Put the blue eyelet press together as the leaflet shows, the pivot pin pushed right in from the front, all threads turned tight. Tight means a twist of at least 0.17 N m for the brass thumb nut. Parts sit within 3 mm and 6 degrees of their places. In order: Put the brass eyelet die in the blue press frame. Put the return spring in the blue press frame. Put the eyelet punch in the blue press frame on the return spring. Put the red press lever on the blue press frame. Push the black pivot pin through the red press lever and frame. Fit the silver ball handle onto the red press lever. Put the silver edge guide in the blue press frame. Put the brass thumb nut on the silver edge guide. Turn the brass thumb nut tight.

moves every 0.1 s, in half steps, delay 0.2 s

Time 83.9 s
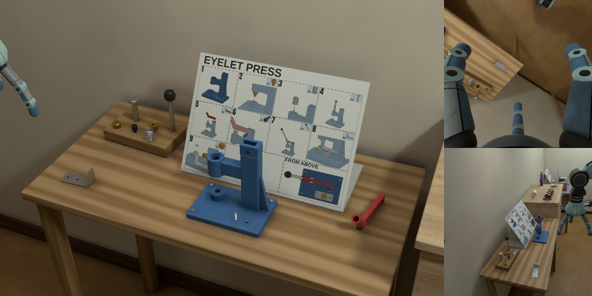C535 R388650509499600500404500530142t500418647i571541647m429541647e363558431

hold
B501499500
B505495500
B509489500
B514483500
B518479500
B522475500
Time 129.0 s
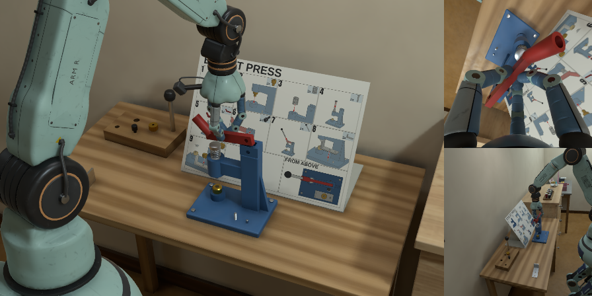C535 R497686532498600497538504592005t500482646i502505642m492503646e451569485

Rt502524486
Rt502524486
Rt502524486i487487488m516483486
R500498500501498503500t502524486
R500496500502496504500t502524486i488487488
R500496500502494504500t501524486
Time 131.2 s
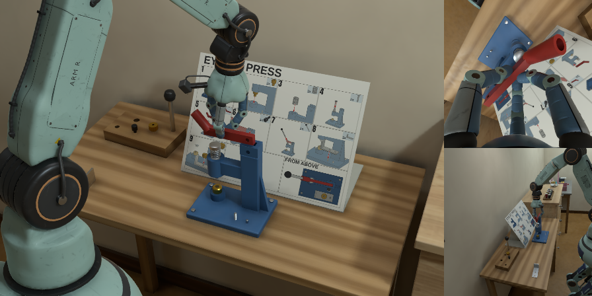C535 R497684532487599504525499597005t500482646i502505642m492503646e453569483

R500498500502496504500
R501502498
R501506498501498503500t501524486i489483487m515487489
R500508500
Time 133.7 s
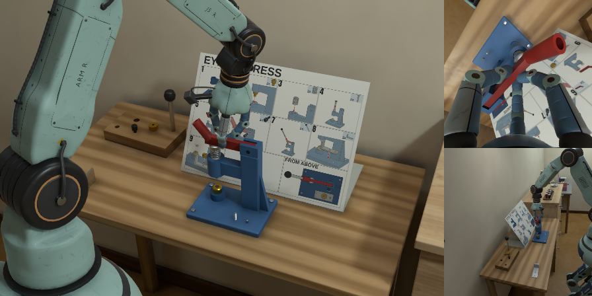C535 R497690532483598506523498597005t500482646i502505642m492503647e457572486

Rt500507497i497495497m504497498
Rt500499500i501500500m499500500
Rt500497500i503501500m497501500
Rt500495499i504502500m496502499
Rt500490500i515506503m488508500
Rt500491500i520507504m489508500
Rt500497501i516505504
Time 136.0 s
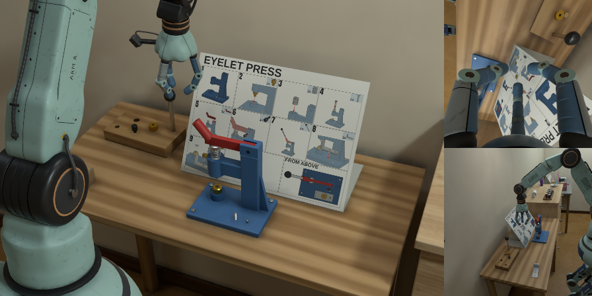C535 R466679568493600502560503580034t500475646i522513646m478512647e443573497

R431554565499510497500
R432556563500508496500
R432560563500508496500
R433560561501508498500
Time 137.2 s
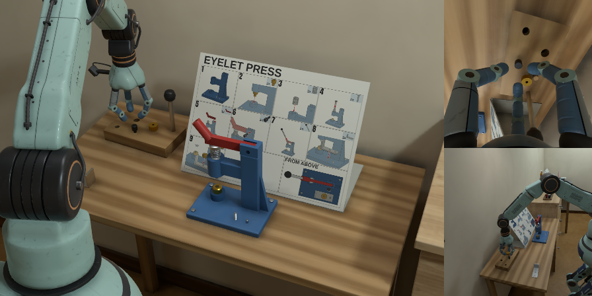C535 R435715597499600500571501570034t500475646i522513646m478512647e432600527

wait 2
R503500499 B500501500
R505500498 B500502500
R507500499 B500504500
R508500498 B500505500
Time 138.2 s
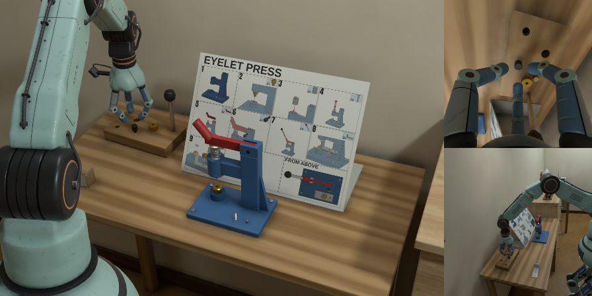C535 R435715597499600500571501570034t500475646i522513646m478512647e431600527

R522500494 B500512500
R524500495 B500513500
R526500494 B499514500
R529500493 B499514500
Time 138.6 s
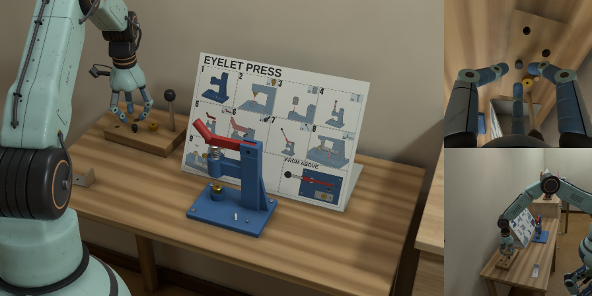C535 R435715597499600500571501570034t500475646i522513646m478512647e428600528

R530498492 B499515500
R530500492 B499516500
R532500493 B499516500
R530500492 B500516500
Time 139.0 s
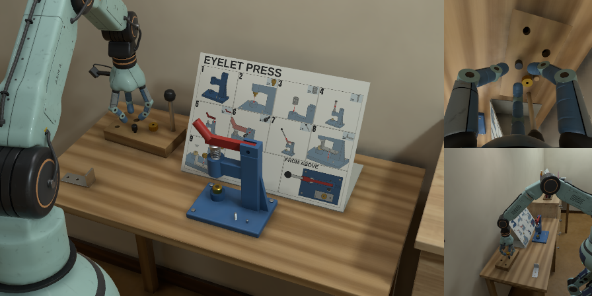C535 R436715597499600500571501570034t500475646i522513646m478512647e425599528

R533500491 B500517500
R533500491 B499517500
R530500492 B499516500
R533500491 B499517500
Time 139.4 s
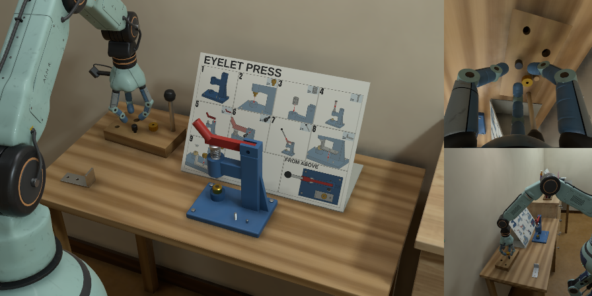C535 R435715597499600500571501570034t500475646i522513646m478512647e422599529

R532500493 B499517500
R531500494 B499516500
R529500493 B499515500
R528500491 B499514500
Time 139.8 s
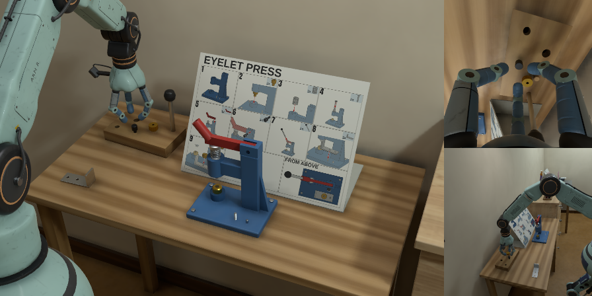C535 R435715597499600500571501570034t500475646i522513646m478512647e418599530

R527500492 B499513500
R524500495 B500512500
R522500494 B500512500
R521500496 B500511500
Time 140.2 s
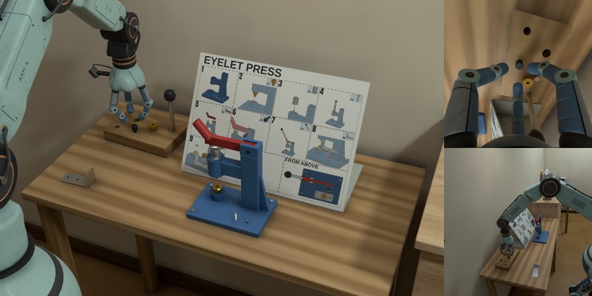C535 R435715597499600500571501570034t500475646i522513646m478512647e415599531

R516500495 B499509500
R516500495 B499508500
R514500496 B500507500
R510500499 B500505500
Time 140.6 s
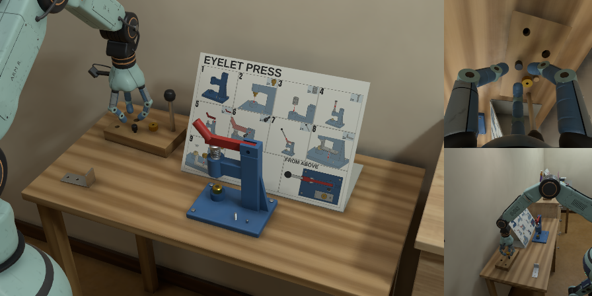C535 R435715597499600500571501570034t500475646i522513646m478512647e413599531

R507500499 B500503500
R505500498 B500502500
hold
hold
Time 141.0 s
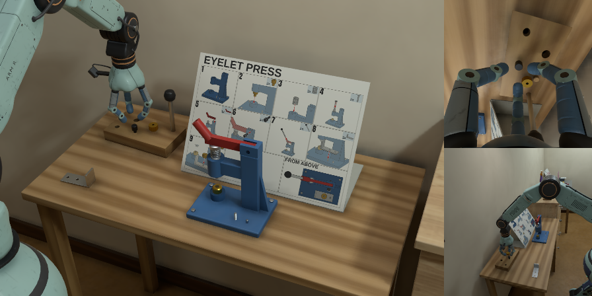C535 R435715597499600500571501570034t500475646i522513646m478512647e412599532

hold
hold
R502510501t500504500i497498501m503498500
R503522502
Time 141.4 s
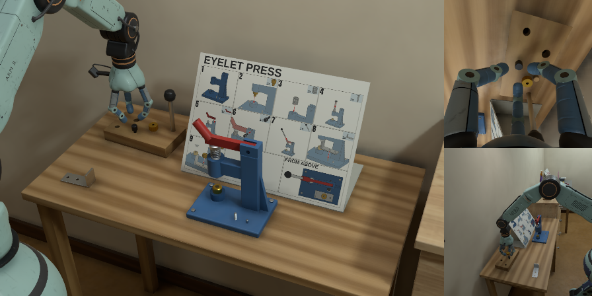C535 R435715597499600500571501570034t500475646i522513646m478512647e412600532

R503532502t500501500i499499500m501500500
R502534501t500505498i493496497m508496497
R500528500t500501500i498499499m502499499
R498522499t500505498i492496497m507496497
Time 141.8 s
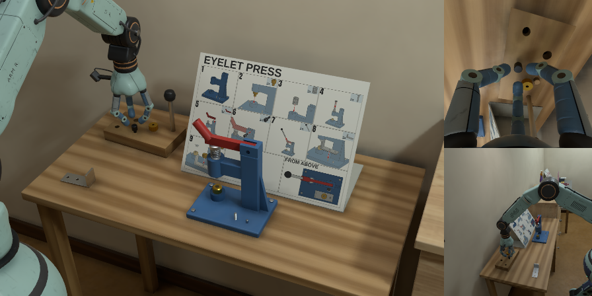C535 R436720598499600500571501570028t500478646i520511647m481511647e413603534

Rt500508497i489494495m510494495
R500502500t500499501i502501501m497501501
Rt500496502
Rt500494503i508505504m492504504
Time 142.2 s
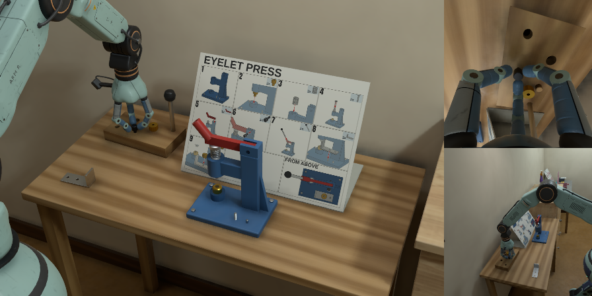C535 R436724598499600500571501570013t500484644i512507643m488507643e413605535

Rt500497501i504502502m496502502
Ri501501501m499501501
Rt500506500i495497500m505497500
hold
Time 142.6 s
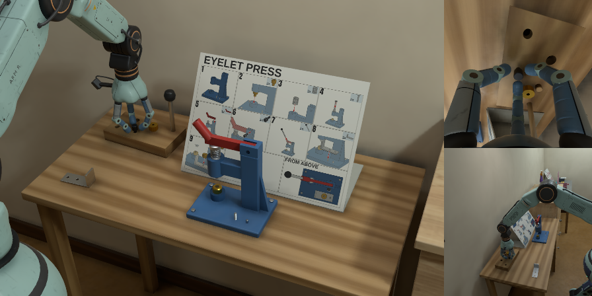C535 R436724598499600500571501570027t500478647i519511647m481511647e413605535

Ri495497500m505497500
Rt500506500i495497500m505497500
Rt500506500i495497500m505497500
Ri494497499m506497499
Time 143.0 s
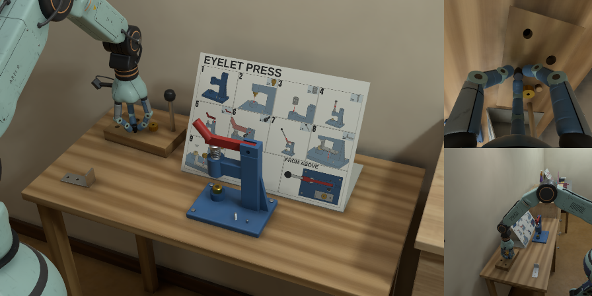C535 R436724598499600500571501570015t500485647i514508647m486508647e413605535

Rt500504497i494497496m506497496
Rt500509494i487492491m513493491
Rt500515491i481489487m519489487
Ri480489487m520489487
R500492500i481489488m519489488
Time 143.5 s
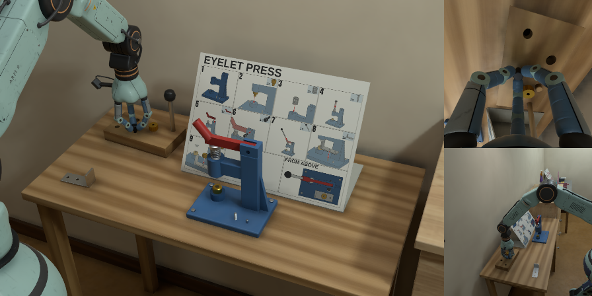C535 R436724598499600500571501570011t500487646i512507647m488507646e413605535

R500478500
R500464500
R501450498m519490488
R506440485501506498500
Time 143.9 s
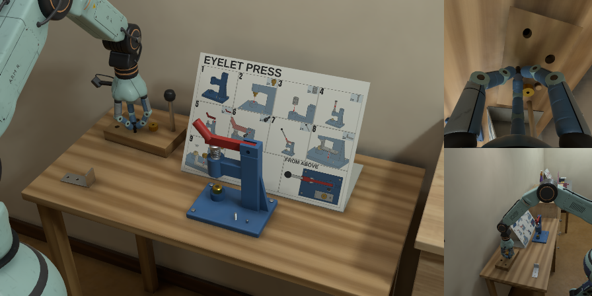C535 R436721598499600500571500570010t500487646i512507646m488506646e413602533

R515434465507514499500
R526436441513520501500
R537444422516526500500
R539454414518530501500
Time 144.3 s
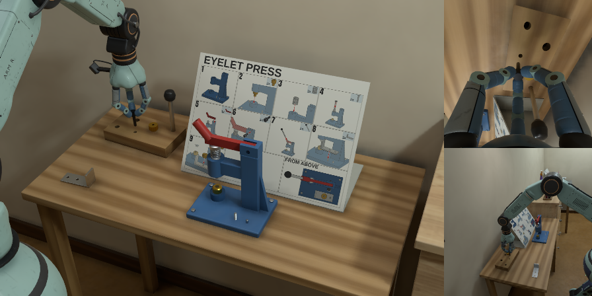C535 R438707593500600504576497565010t500487646i512507646m489506646e412589523

R540456412520532502500
R540458412518532501500
R541456411518530501500
R541456411518530501500
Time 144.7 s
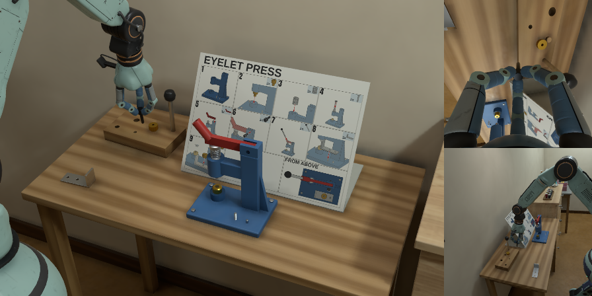C535 R447697575502598519589490545010t500487646i512507646m489506646e412575506

R540458412518530501500
R541458411520532502500
R542462409522532501500
R541466411524530502500
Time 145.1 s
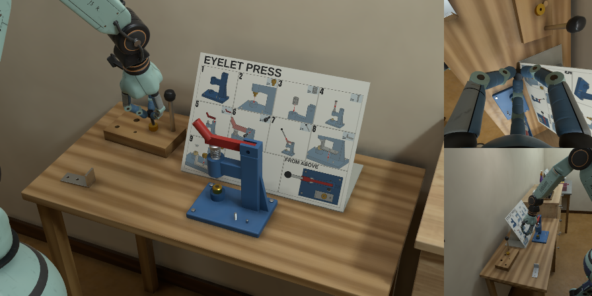C535 R456687556507594532597486522010t500487646i512507646m489506646e408566490

R543470412526530503500
R545476408530532503500
R546482407535532504500
R549488408539530504500
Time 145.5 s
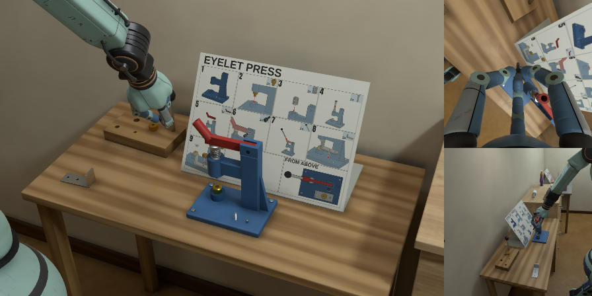C535 R465680537514587548599486496010t500487646i512507646m489506646e404561478

R551498409545528502500
R551510414549524503500
R551522421553522500500
R550534427557520500500
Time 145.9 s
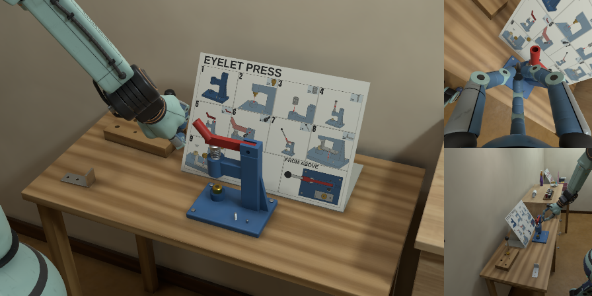C535 R476678517524569568596495471010t500487646i512507646m489506646e415563473

R545542436559516501500
R546548443560514499500
R550550452561514498500
R553546479556512499500
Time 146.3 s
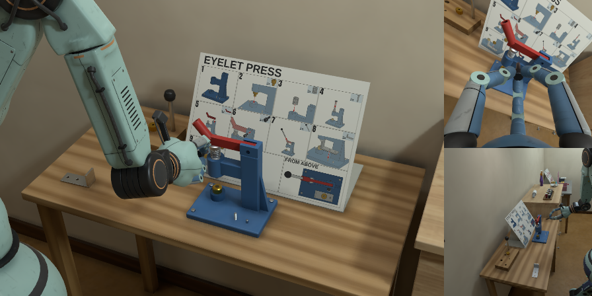C535 R487684502535536586591510459010t500487646i512507646m489506646e447581459

R555538520544508500500
R547524547528506500500
R532512553513502501500
R520504541
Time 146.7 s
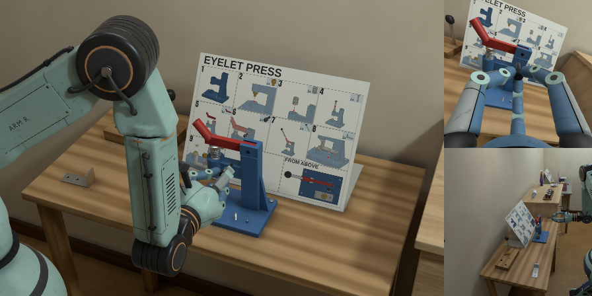C535 R499691500543504590587524458010t500488646i512507646m488506646e466604456

R509502526502500501500
R502502513
hold
hold
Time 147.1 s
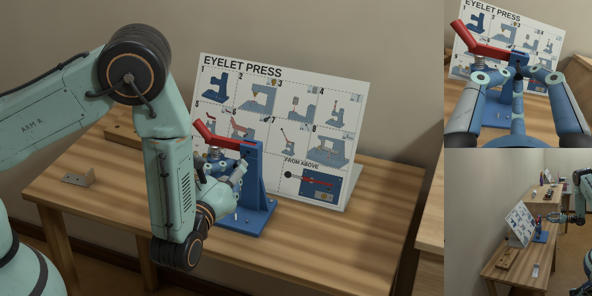C535 R503692507544500590587526458010t500487646i512507646m489506646e467606461

hold
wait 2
R502502504503500499500
R503504506504500500500
R504504509504500500500
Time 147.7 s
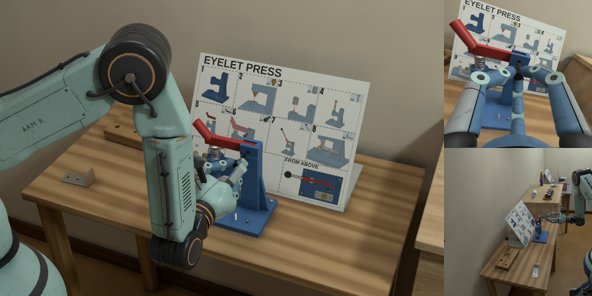C535 R503692508544500590587526458010t500487646i512507646m489506646e467606462

R504502509
R504500509
R506500510
R506500510
